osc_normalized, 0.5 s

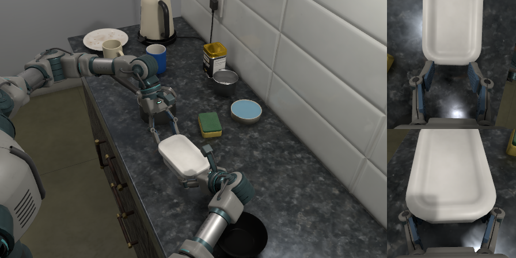R 532 116 22, -25 80 -54, 95 31 1, 77. L 487 252 72, 16 -48 -86, -95 -30 0, 57. Camera 272 -591 890, 25 70 -67, 95 -32 2

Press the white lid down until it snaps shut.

[0.000, 0.000, 0.000, 0.000, 0.000, 0.000, -0.41, 0.004, -0.005, 0.047, 0.000, 0.000, 0.000, -0.38]
